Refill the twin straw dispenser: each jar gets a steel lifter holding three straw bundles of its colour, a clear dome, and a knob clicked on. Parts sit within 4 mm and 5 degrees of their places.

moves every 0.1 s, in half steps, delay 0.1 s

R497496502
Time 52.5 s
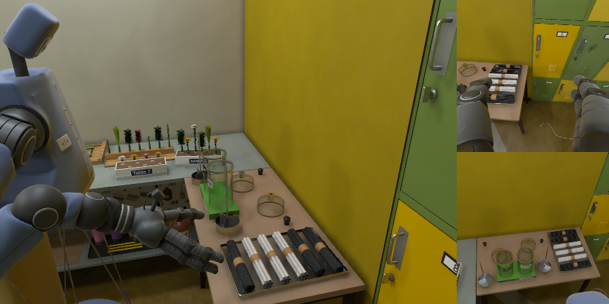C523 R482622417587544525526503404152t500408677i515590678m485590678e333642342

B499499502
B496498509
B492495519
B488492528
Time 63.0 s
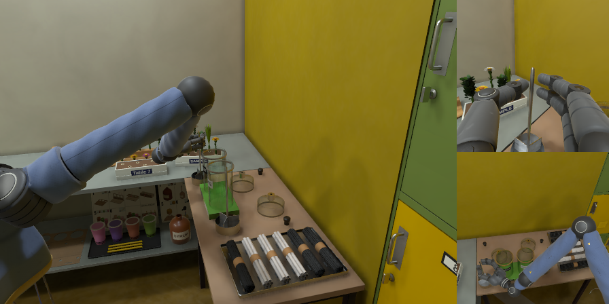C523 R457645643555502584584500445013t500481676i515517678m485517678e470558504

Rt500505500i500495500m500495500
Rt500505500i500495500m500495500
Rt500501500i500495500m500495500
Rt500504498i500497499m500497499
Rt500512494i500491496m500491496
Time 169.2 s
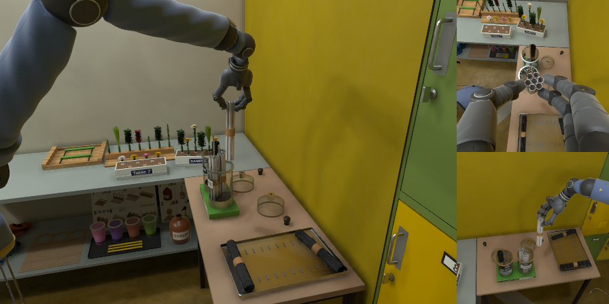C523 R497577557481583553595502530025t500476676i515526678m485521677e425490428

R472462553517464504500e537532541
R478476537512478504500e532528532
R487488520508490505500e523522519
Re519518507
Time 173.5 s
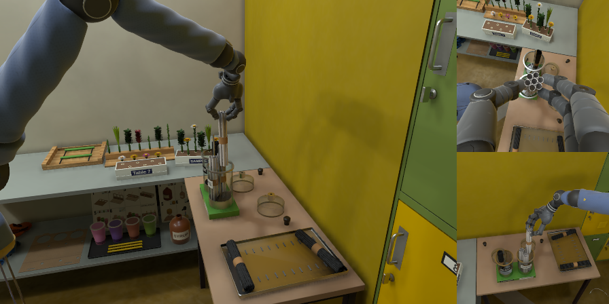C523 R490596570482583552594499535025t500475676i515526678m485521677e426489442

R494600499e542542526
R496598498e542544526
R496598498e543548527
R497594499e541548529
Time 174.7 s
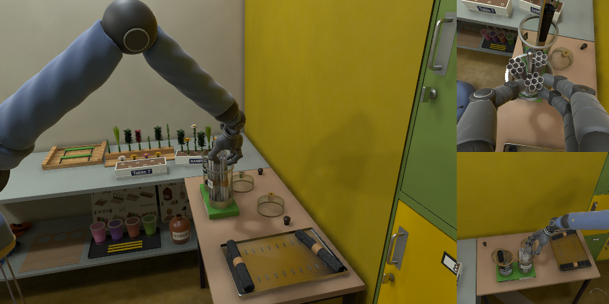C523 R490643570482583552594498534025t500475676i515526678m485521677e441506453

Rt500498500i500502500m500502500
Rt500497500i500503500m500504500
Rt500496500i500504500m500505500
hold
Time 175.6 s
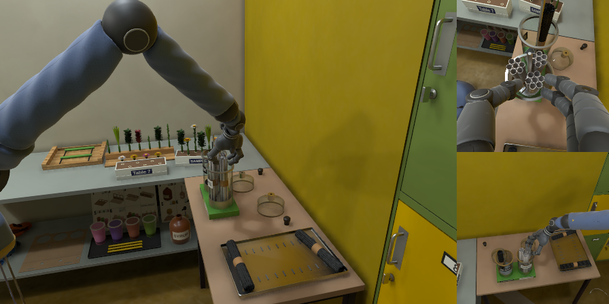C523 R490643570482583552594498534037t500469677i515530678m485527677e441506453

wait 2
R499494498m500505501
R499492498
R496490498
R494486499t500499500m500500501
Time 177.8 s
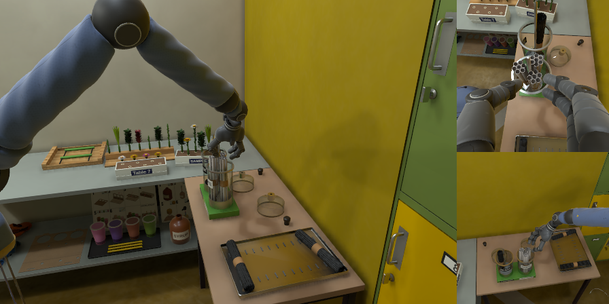C523 R492633565481584551597508523038t500469677i515529678m485530678e438502447

R513514431481546533500
R517518428480550536500
R516522427478552537500
R515524429474552535500
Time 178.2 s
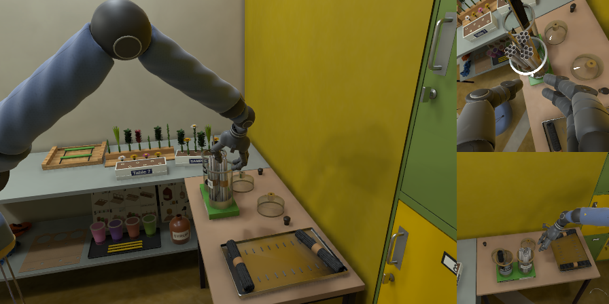C523 R495637551477585548594533487037t500469677i515529678m485530678e441506436

R515526429472550534500
R514526432470550535500
R514528432469550533500
R514528432468550532500
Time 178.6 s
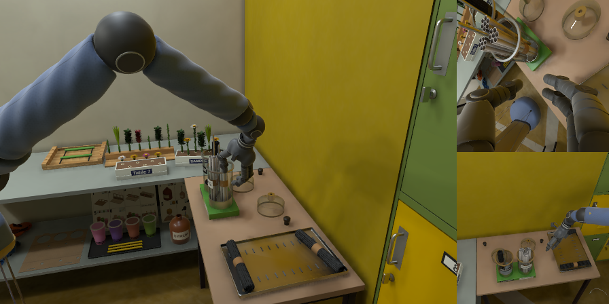C523 R498643536471587541570548448037t500469677i515529678m485530678e444512429

R515528429468552532500
R514530432469552529500
R516530431467552527500
R515532429467552527500
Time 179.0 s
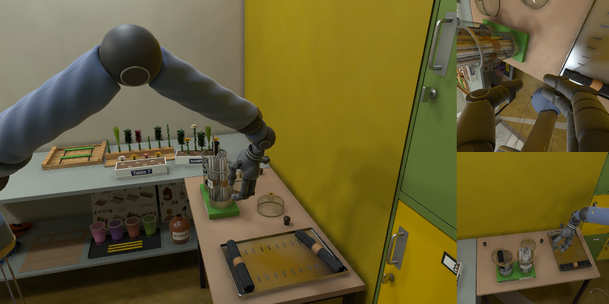C523 R502650521465588533533545417037t500469677i515529678m485530678e447518425

R515532429469554526500
R514534428471556525500
R515534425473554524500
R514538421474556523500
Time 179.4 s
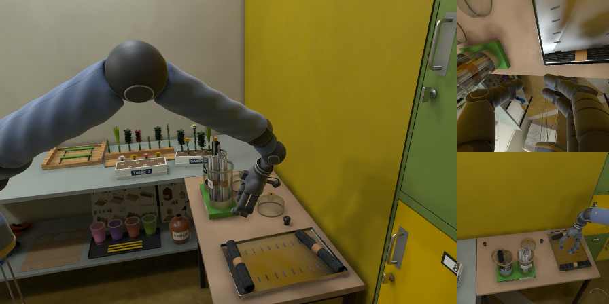C523 R506658506460587530489528405037t500469677i515529678m485530678e451525420

R514540421476558522500
R516542419478560521500
R517542417480560522500e504544450
R514544416485560521500e498528454
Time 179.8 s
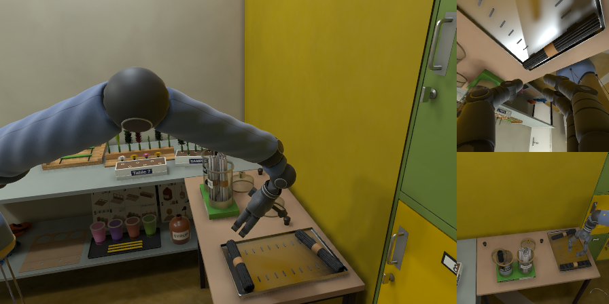C523 R510667490459585534446507416037t500469677i515529678m485529678e453535407

R511546415485560521500e494524457
R511550415486560523500e496532455
R512554417489558523500e499536461
R512552424491550520500e501542460
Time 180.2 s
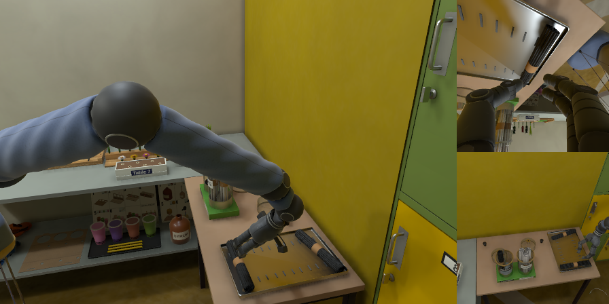C523 R513678472462582543416488447037t500469677i515529678m485529678e450540397

R507546435492540517500
R503538451494528513500
R502528466495518508500
R501514483498508504500
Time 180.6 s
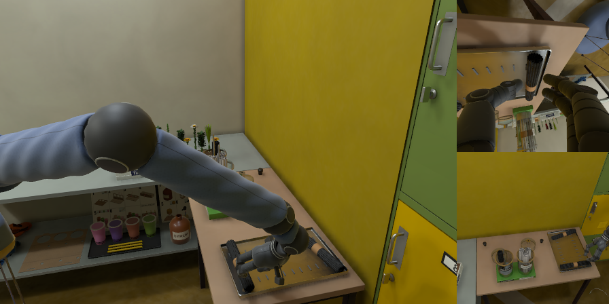C523 R515688460464580549407476472037t500469677i515529678m485529678e450547388

R497502495498502501500
hold
hold
hold
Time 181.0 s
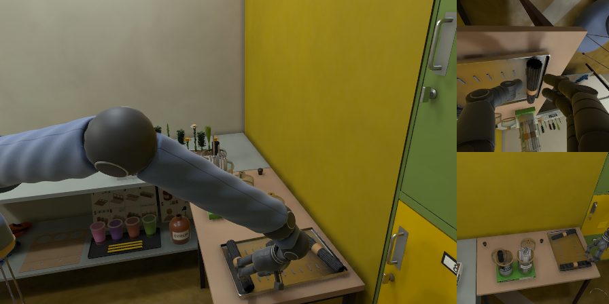C523 R515689459464580549407474474037t500469677i515529678m485529678e450548387

R499496498
hold
R502496499
hold
hold
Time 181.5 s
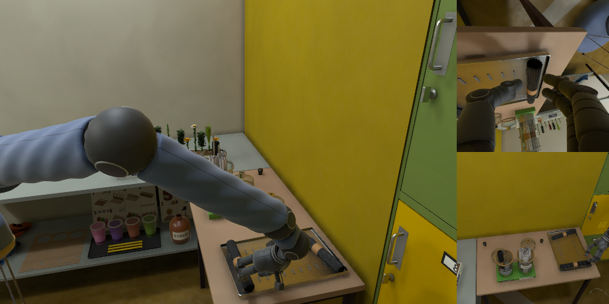C523 R515689459464580549407474474037t500469677i515529678m485529678e450548387

hold
R494504499
R493510500
R490516499
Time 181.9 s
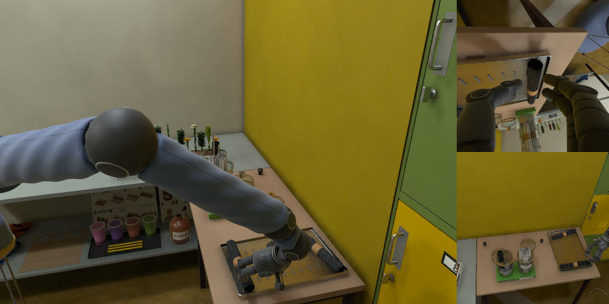C523 R515690458464580549407474474037t500469677i515529678m485529678e450549387

R490518499500502500500
R490522499
R489522497
R489520497
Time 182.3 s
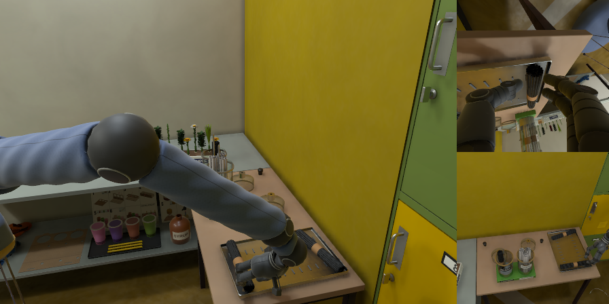C523 R514695459465580549407474475037t500469677i515529678m485529678e451551387

R492518498
R493512500
R494508499
hold
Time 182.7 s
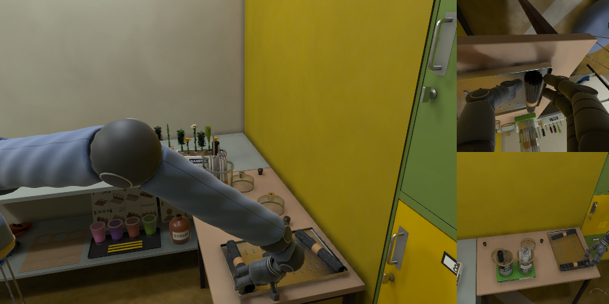C523 R513699459465580549407474475037t500469677i515529678m485529678e451554387

hold
Rt500499500
Rt500505500i500495500m500492500
Rm500490500
Ri500495500m500495500
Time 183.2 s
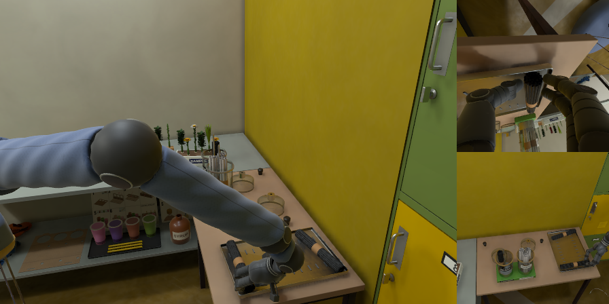C523 R512699458465580549407474475033t500471677i515527678m485526678e451554387

Rt500501500i500499500
Rt500507498i500495498m500496498
Rt500513496i500490497m500491497
Rt500518494i500487496m500488496
Ri500487496
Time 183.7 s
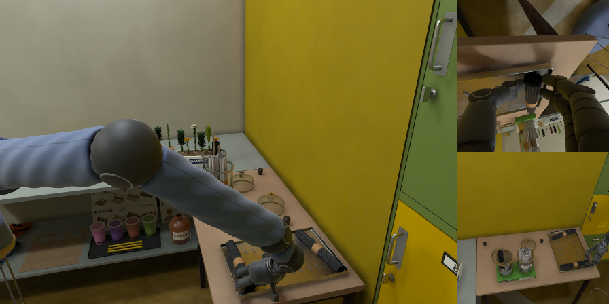C523 R512699458465580549407474475028t500473677i515526678m485523678e451554387

Rt500517494i500486496m500487496
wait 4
R496498500
hold
hold
hold
R497486499494500499500
R497472502488500496500
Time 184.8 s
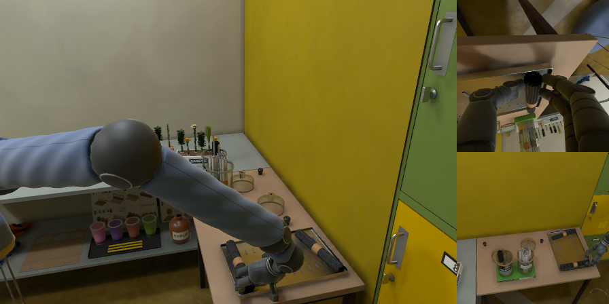C523 R512699459465580549407474475027t500474677i515525678m485523678e451554387

R494452509479500492500
R492438514471500492500
R494426518464500492500e499438555
R494424518460500489500e500436568
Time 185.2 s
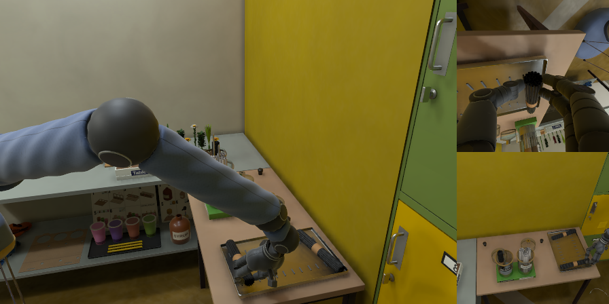C523 R512691460468587538406475479027t500474677i515525678m485523678e450543392

R494420520458498489500e500432583
R490414525450498488500e505442596
R488410531447500486500e509456602
R488408533448498485500e510468600
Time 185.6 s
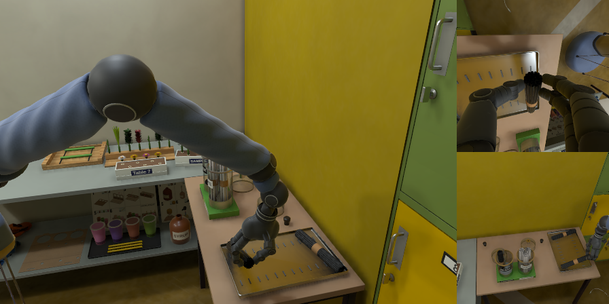C523 R511676463476597510404477486027t500474677i515525678m485522678e448528406

R488410533454494486500e506468605
R485410537463486485500e496456604
R482404547471478483500i500485495m500491497e478438598
R476398557483468480500e460426576
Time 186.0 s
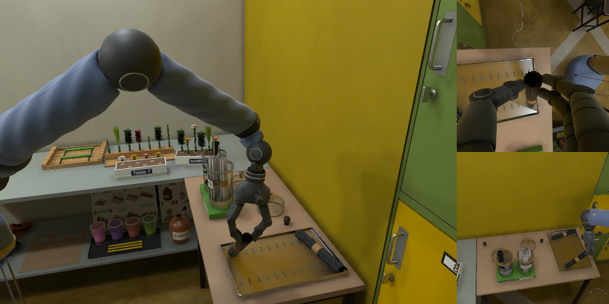C523 R509658470487597478402484489025t500475676i515526678m485520677e447518424

R473400566495458480500e449424543
R470404573503450482500t500512495i500483494m500497499e447430517
R469412583507446484500e461454487
R467418591509444485500e476478465
